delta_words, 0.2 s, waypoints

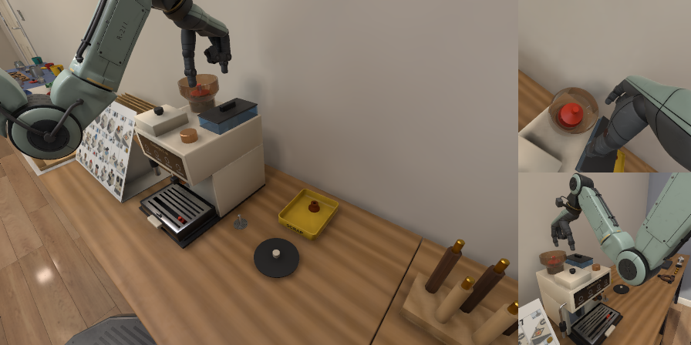R -140 195 702, 1 100 2, 61 -2 79, 67, tips 20 -5 149, 20 110 150, 8 52 89, -13 48 79. Camera 1309, -3 60 80, 100 6 0

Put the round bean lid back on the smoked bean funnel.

R right 35 down 11 near 39 tipaway 0 close 14t500511500i500490500m500500500r500500500
